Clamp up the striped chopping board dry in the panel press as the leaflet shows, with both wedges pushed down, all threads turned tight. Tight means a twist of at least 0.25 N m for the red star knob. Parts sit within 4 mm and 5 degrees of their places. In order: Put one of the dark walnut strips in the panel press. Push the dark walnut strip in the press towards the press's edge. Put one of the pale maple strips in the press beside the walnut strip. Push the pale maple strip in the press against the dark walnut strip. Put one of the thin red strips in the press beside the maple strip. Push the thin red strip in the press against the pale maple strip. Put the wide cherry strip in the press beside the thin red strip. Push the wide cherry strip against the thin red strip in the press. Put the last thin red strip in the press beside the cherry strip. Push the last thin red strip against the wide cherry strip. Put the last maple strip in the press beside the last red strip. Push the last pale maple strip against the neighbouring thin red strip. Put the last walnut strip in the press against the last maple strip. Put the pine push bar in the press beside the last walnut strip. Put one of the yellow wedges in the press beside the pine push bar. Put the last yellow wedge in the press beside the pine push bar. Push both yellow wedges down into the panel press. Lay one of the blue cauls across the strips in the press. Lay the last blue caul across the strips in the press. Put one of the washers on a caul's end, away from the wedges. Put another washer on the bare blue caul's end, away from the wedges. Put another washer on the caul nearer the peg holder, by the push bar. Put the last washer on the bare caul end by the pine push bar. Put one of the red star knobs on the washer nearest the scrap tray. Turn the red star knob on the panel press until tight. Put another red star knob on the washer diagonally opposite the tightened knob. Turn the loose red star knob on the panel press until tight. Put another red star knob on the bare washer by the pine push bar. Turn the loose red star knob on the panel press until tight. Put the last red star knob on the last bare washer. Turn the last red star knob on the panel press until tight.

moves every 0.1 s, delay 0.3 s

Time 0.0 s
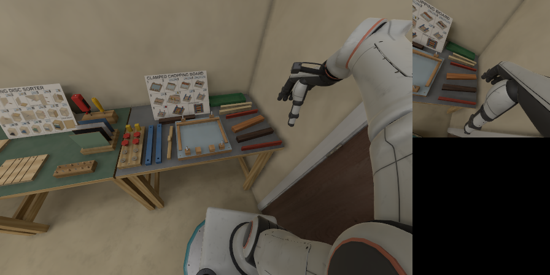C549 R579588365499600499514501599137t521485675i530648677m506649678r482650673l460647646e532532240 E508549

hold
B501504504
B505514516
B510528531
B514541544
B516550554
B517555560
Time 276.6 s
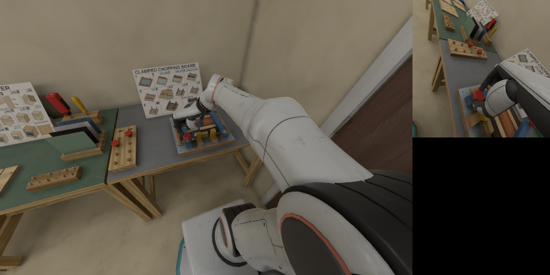C546 R474618364498600503410497544018t521539676i522593678m510564589r486561580l469559572e528533254 E481547

R500505500
R501503500
R500499500
R500499500
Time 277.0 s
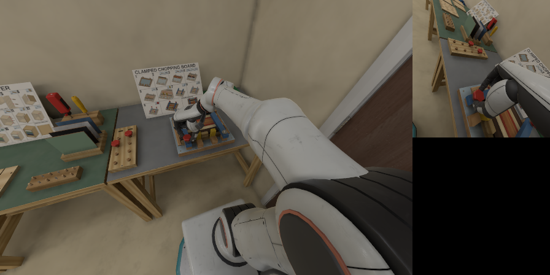C546 R474621364497600503410497544018t521539676i522593678m510564589r486561580l469559572e528533254 E481547

hold
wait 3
R500499500500510501500t502514497i502488497m500500501l501500501
R500499500500520501500t503527492i504476492m500499502r500499501l501499502
R500500499500524501500t505539486i506465486l501500501
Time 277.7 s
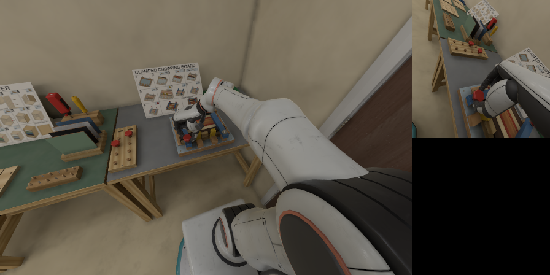C546 R474620364497600503410496544018t521539676i522593678m510564589r486561580l469559572e528533254 E481547

R500500500500524501500t505539485i505464486m499500500r499500500
R500499500500523501500t507540485i505464486r499501499l500501499
R500499500500521500500m500501498
R500499500500520500500
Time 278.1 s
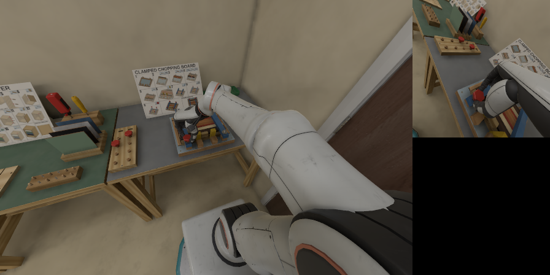C546 R474621364497600503423496564016t520540676i523592677m510563591r486560581l469559573e531534248 E481547

R499499500500520501500
R499499500501520501500
R499499500500520500500
R499500500500520500500
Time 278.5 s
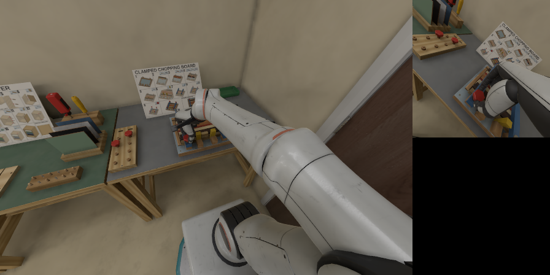C546 R474621364497600502447497585016t519541676i523592677m509564589r485561580l469560572e536536244 E481547

R499500500500521500500t510539486r500500499
R499500500500521500500
R499500500499520500500t509531489i503470489
R499500501499513500500t503512497i501488497
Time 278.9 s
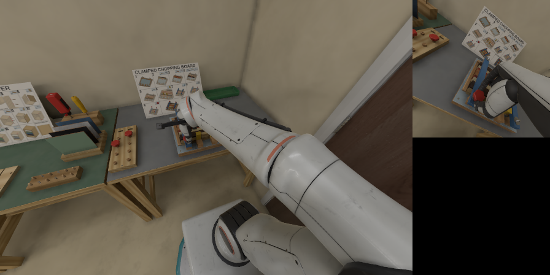C546 R474621364497600503475497597016t518541676i523592677m509564589r485561580l469560572e541537244 E481547

Rt499500500i501500500r500500501
R499500500500501499500t499499500i501502500
Rt500499500i501502500
Rt500499500i500502500
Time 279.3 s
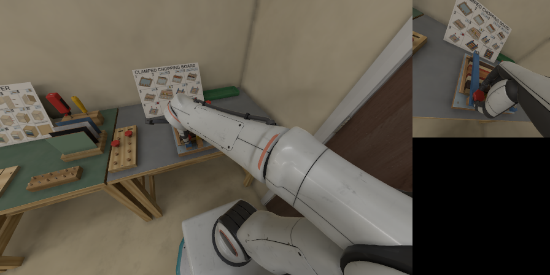C546 R474621364497600503501497600016t519541676i522592677m509564589r486561580l469560572e542536249 E481547

Rt501495500i500505500m500499502r500500501l500499501
Rt503493500i499507500m500499508r500498506l501497504
Rt503494500i498505500m500499508r500499506l502496506
Rt503498500i499501500m500500509r500500506l501498507
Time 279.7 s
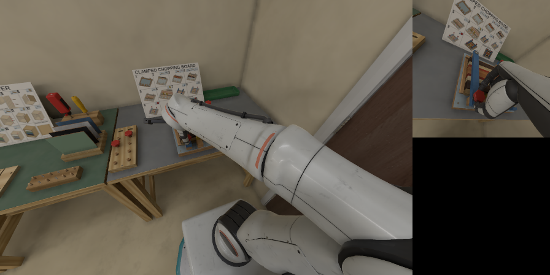C546 R474621364497600503503497600021t517538676i523595678m509564589r486561580l469560572e542536249 E481547

R500499501i499499500m499500508r500501505
R492498509500498500500m499499507r500500503l500500503
R484498519499496499500m500500503r500500503l501500502
R485500523498496499500m500500502r500499502l501500502
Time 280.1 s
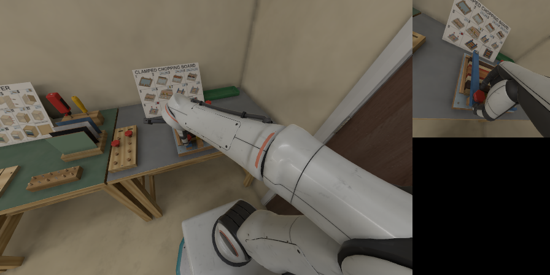C546 R474621364498600503503497600029t520532676i522601678m509563598r486560587l470556578e542536249 E481547

R491500525499496499500t501504500m500500502l501500503
R501500524500495499500t500507500r500499501
R511500521500495499500t498508499r500499501
R520500513500495500500t495507499r500499501
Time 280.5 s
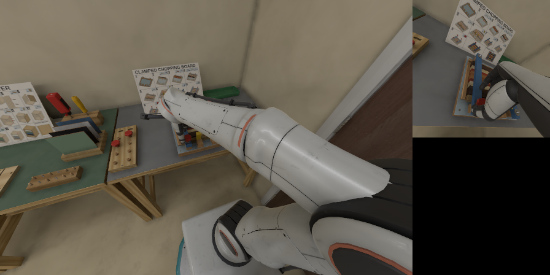C546 R469620370499600501499499600034t522527677i522601678m509562604r486560591l470556582e536533256 E481547

R525500503501495500500t492503499r500499501
R523500491501495500500t491498500r500499501
R516501482501495500500t493493501r500499501
R506502478501496500500t496490502
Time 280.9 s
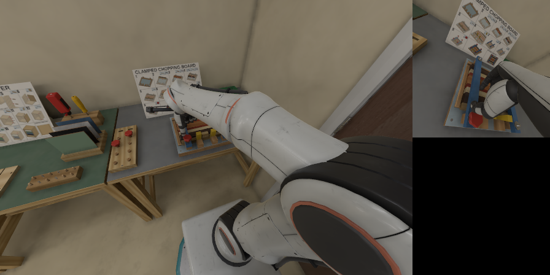C546 R470620378500600499493501600025t527535676i522601678m509561605r486559592l470556584e532532260 E481547

R497502477500496500500t500487502
R488501480499495500500t503487502
R481501486499496500500t509489502
R477501495500496500500t512495502
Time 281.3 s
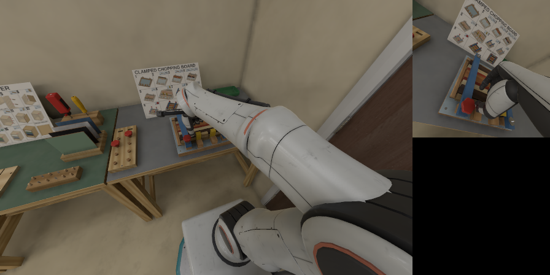C546 R477620373500600501486499599019t515541675i522601678m509561605r486557593l470556584e535534252 E481547

R477500504500496501500t512501501
R482500513500496501500t509507500
R489500519500495500500t506510499
R499500521500495500500t502511499
